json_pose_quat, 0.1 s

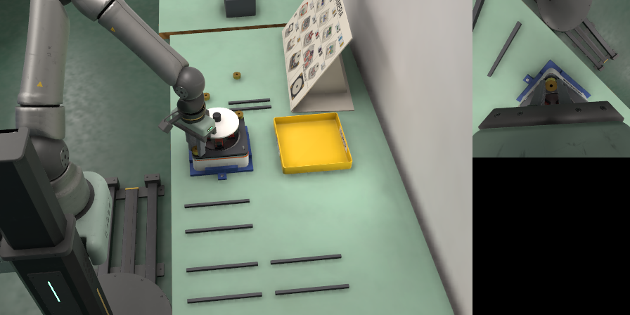R 171 -342 882, 0 0 -100, 69 72 0, 22. Base. Camera -815 -398 1912, 67 -3 -74, -8 -100 -3
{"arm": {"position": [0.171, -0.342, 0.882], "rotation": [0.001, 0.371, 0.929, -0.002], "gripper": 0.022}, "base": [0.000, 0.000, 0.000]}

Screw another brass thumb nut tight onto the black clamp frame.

{"arm": {"position": [0.171, -0.342, 0.883], "gripper": 0.037}}
